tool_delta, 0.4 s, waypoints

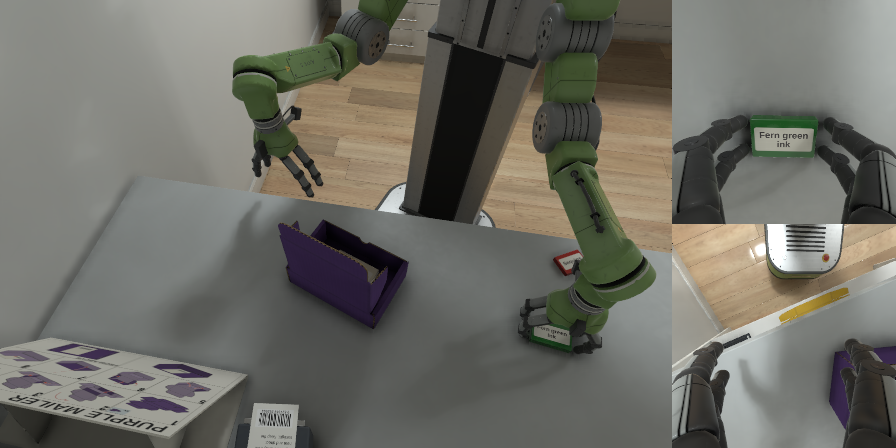R -137 748 655, 12 99 -7, 84 -14 -53, 126, tips 19 -75 146, 18 76 146, -18 76 146, -18 -75 146. L 392 827 310, 0 100 0, 95 0 -33, 84, tips 18 51 147, 18 -49 147, -18 -49 147, -18 49 146. Base. Camera 1643, -3 82 57, 100 3 0

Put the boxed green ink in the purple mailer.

R500500500t500500500i500500500m500500500 L500500500500500500479t500492500i500509500m500510500r500491500 B500500500
